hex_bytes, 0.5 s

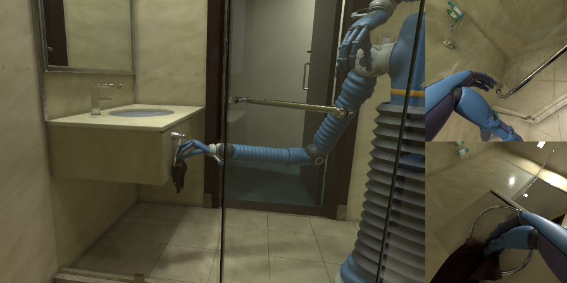R -148 371 1335, -85 49 -20, -46 -87 -18, 3, tips 14 27 145, 23 44 144, 6 45 142, -10 42 137. L 403 -42 846, 0 100 0, 81 0 58, 116, tips 15 27 139, 23 -111 142, 6 -111 142, -10 -112 137. Camera 976, 1 21 98, 100 -2 0

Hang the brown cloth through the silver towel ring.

8067F080C7DC8227EDFFF8008008008008008008008008008008008007FF800800800800800000800800800800800800800800800800800800
